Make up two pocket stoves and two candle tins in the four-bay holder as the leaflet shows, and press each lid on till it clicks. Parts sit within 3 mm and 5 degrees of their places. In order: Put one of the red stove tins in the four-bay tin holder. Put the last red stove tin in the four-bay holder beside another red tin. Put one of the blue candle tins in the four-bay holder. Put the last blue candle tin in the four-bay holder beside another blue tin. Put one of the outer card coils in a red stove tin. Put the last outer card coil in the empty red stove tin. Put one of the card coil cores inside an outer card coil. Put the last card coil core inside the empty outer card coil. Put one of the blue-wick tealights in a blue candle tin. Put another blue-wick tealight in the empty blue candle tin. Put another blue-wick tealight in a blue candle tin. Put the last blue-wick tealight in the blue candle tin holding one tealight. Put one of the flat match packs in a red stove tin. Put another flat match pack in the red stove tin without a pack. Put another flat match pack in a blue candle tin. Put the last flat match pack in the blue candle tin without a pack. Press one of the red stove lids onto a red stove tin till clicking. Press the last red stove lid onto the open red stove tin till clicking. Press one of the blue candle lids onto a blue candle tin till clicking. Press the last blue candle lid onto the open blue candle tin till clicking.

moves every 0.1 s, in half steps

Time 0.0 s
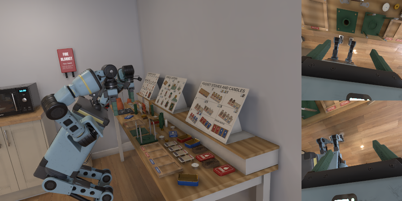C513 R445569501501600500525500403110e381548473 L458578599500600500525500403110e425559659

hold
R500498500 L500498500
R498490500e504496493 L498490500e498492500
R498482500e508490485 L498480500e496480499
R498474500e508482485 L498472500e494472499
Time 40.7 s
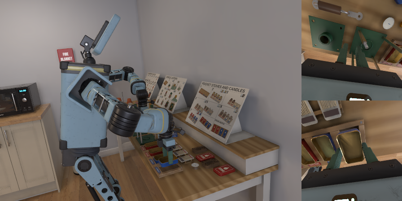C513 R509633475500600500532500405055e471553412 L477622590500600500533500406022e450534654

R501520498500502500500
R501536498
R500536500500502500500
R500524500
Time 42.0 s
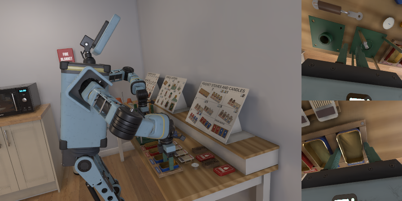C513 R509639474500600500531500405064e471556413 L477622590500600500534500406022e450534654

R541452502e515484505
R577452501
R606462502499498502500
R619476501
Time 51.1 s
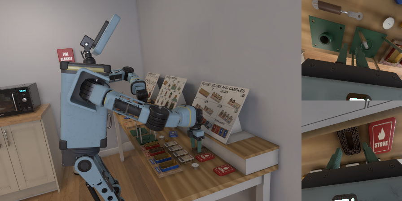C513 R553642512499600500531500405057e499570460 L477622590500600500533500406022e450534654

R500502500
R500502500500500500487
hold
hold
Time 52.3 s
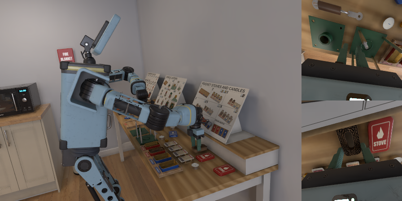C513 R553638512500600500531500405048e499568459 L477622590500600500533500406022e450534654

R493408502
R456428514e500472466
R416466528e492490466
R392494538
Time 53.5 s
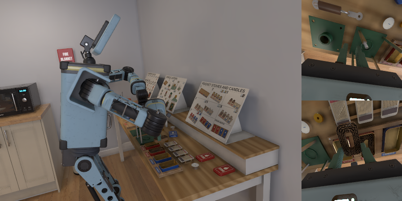C513 R495627531501600499532499405048e495574454 L477622590500600500534500406022e450534654

R423520526
R451522516502500501500
R476520509
R491512503
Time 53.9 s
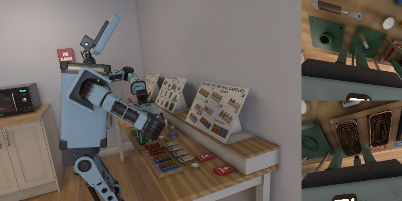C513 R484632535500600500532500405048e493579458 L477622590500600500533500406022e450534654

hold
hold
hold
R502506501
R502514501499500502500
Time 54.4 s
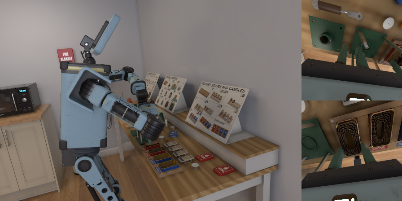C513 R483632535500600500532500405048e493580458 L477622590500600500533500406022e450534654

R500516500
R500514500
R500514500
R500514500
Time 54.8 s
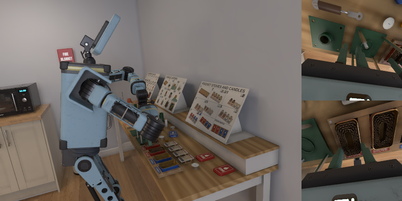C513 R483636535499600500532500405048e492581458 L477622590500600500533500406022e450534654

R500510500
R500504500500500500510
R500502500500500500509
hold
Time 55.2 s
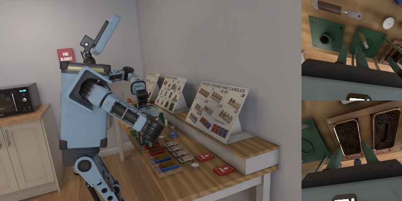C513 R483637535499600500532500405056e492581458 L477622590500600500533500406022e450534654

hold
hold
hold
R505484497 L499488510500494500500
R514468490500502500488 L495478524501484498500
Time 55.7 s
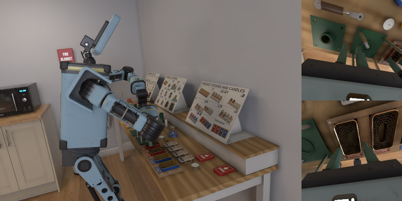C513 R484637535499600500532500405057e492581458 L477621591500600500535500406022e449533655

R535460467500506500500 L484480558501464498500
R559462445498508499500 L472490590501448498500
R576464431498508499500e500450433 L466496609501440498500e409492577
R581472427500510500500e494448431 L465498613501438498500e400494572
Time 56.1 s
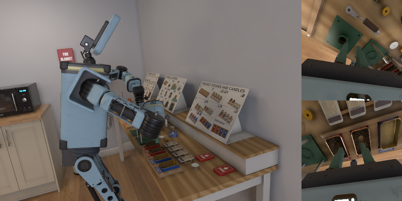C513 R495628525500600499527500404045e493573448 L472618608502600500565499424022e435531668

R583478423500510500500 L465500613501436498500e392500565
R580480424500510500500 L465500613501436498500e388504557
R573482435501508498500 L467500613499436497500e385504546
R558488447498508499500 L466502615499436497500e386508536
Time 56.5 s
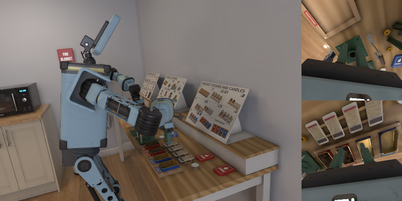C513 R514623508500600500519500402045e490564436 L463618635504600500595497468022e410532680

R542488465 L466500615499436496500e387508526
R524496478500502500500 L465502613499436497500
R512496489 L467498613499436497500
L466500615499436497500
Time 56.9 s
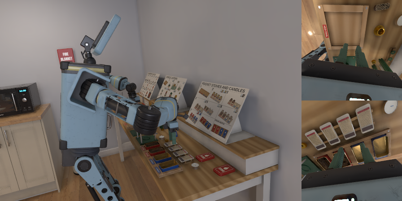C513 R519622504500600500518500402045e489562433 L455618660506600501599494516022e386534684

R500500500 L466502615499438497500
L466500615499438496500
L467500613497436495500
L467500613497436497500
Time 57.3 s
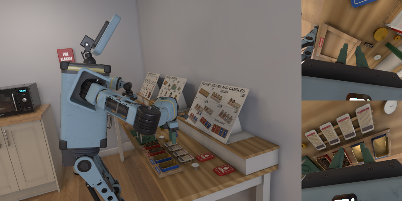C513 R519622504500600500518500402045e489562433 L448618682508600502583492555022e371537682

L467500613497436497500
L466500615497438497500
L466502615495438496500
L466502615495436494500
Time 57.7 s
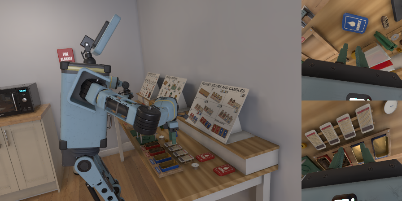C513 R519622504500600500518500402045e489562433 L440618709510599502543494590022e366538681

L468502616495436494500
L471508614495438496500
L484522606495438496500
L498540596495440496500e581502510
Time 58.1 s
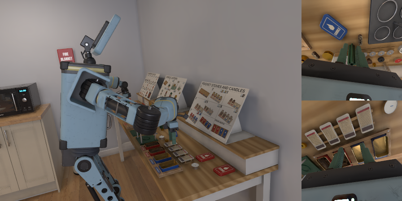C513 R519622504500600500518500402045e489562433 L434622733512599503497498600022e372538682

L514558563497448497500
L528564532499456497500
L520560508498470499500
L510538501501484498500
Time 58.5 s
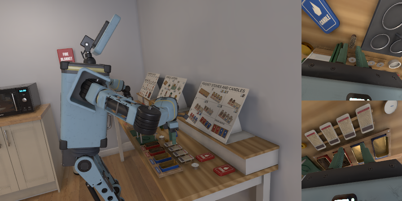C513 R519622504500600500518500402045e489562433 L438634740513599504469500595022e389542683

L502518501501494498500
L501506498500498500500
L501502498
hold
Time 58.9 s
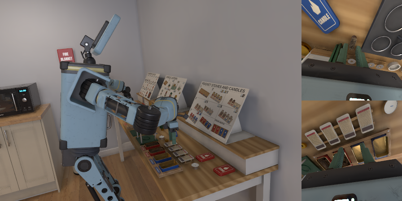C513 R519622504500600500518500402045e489562433 L438635739513599504467500594022e390543683

L500502500
L497508501500502500500
L497516503500506500500
L497522503
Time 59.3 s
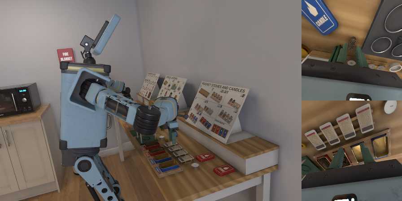C513 R519622504500600500518500402045e489562433 L437637740513599504469500595022e391544683

L499524504500504500500
L499522502
L499520502
L500514500
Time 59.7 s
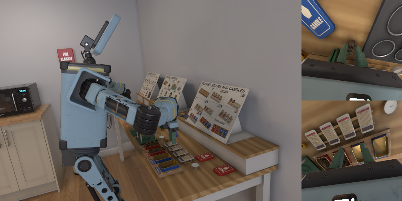C513 R519622504500600500518500402045e489562433 L437642740513599504471500596022e394548682

L500508500
hold
hold
L500500500500500500490
hold
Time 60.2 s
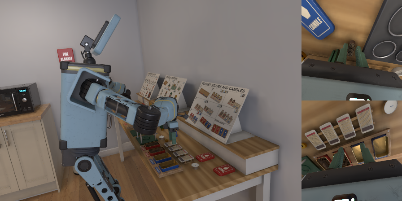C513 R519622504500600500518500402045e489562433 L437643740513599504471500596022e394549682

hold
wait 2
L500500500500500500496
hold
hold
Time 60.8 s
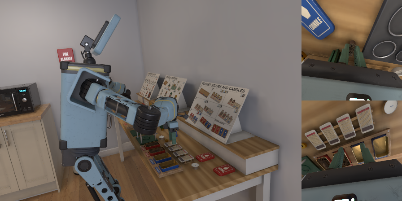C513 R519622504500600500518500402045e489562433 L437643740513599504471500596015e394549682

L498480499
L494458498500502500500
L478426491502510501500
L460410479501522503500
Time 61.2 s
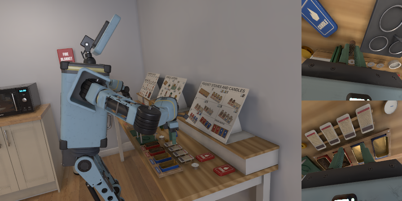C513 R519622504500600500518500402045e489562433 L434631739513599505476499597015e386542683

L454428452501532504500
L459458424503540505500
L480478402503546505500
L509486383502548507500
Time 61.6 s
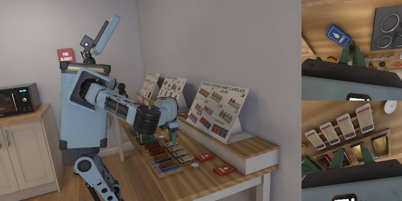C513 R519622504500600500518500402045e489562433 L428622722511599503506496600015e364538680

L531492373502550507500
L538494371503552505500
L538496371501552504500
L540496372500550506500
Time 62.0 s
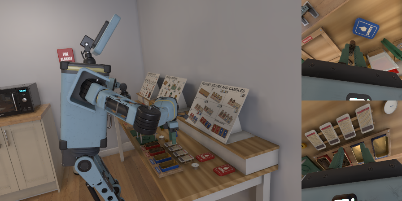C513 R519622504500600500518500402045e489562433 L436621698508600503539495592015e361538679

L540496372500550506500
L542496373500550506500
L540496372501550504500e560496515
L539496374501550504500e578492512
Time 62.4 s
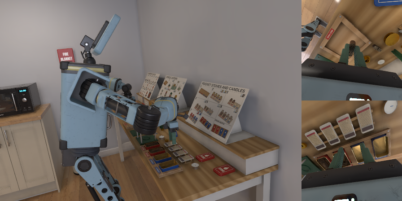C513 R519622504500600500518500402045e489562433 L446620667504600502573496568015e371538682

L540494376499552504500e591488510
L539498374498552506500
L541496375498550506500
L539496374498550506500
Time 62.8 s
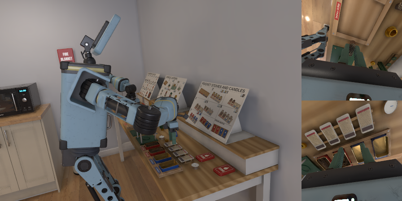C513 R519622504500600500518500402045e489562433 L454619643501600501592499540015e394536683

L539494374497550503500e630492473
L539494376497550503500e632492459
L540494376497550503500e630496446
L541496375497550503500e625500434
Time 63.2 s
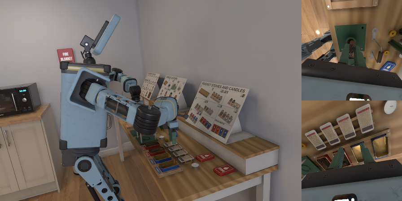C513 R519622504500600500518500402045e489562433 L464618613497600499600503498015e422534675

L541496375495550503500e618504424
L539496374494550505500e610506415
L539496376495550503500e600506407
L541494375495550503500e587508401
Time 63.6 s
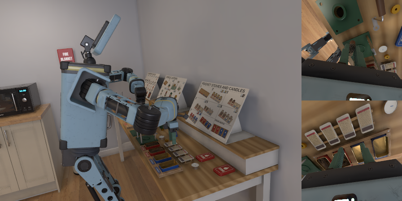C513 R519622504500600500518500402045e489562433 L472617589494600498594505466015e447535657

L541494375495550503500e576510396
L541494375493550502500e567512393
L541496375493550502500e557516390
L541498375493550502500e546518386
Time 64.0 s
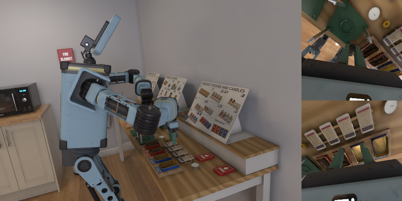C513 R519622504500600500518500402045e489562433 L481616562491600497574505433015e463538634

L540508378493550502500e534524383
L539524382491550501500e524534382
L527548412491544501500
L513570458494536500500
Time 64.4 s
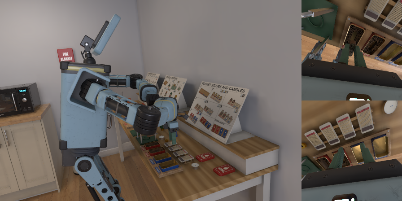C513 R519622504500600500518500402045e489562433 L490623537487599496543502410015e469545610

L505570491494526498500
L501552503496516499500
L501528504
hold
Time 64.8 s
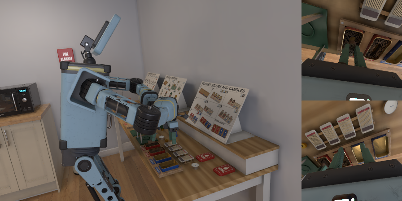C513 R519622504500600500518500402045e489562433 L490632537487599495533500406015e468553607

hold
hold
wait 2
L502512501500502500500
L502524501
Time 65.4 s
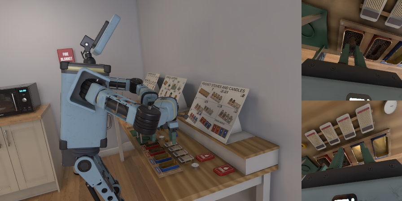C513 R519622504500600500518500402045e489562433 L490633537487599495533500406015e468553607

L500524500500502500500
L500516500
L500512500
L500512500
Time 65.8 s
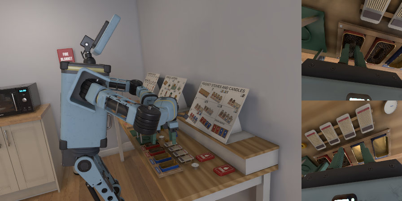C513 R519622504500600500518500402045e489562433 L490637537487599496532500405015e467556606

L500508500
L500506500500500500510
L500502500500500500509
Le501494496
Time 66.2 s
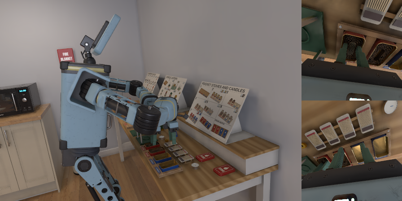C513 R519622504500600500518500402045e489562433 L490639537487599496532500405025e467557605

L500500500
hold
hold
L500482500
